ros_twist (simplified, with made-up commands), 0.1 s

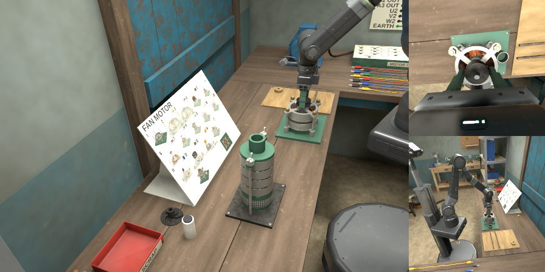R 406 176 132, 0 0 -100, 38 -93 0, 59. Base. Camera -145 1156 726, 63 -54 -56, -69 -72 -9

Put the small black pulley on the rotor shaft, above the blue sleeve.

twist: {linear: {x: 0.000, y: 0.000, z: 0.000}, angular: {x: 0.00, y: 0.00, z: 0.00}}
gripper: {position: 0.069}
cmd_vel: {linear: {x: 0.000, y: 0.000}, angular: {z: 0.00}}
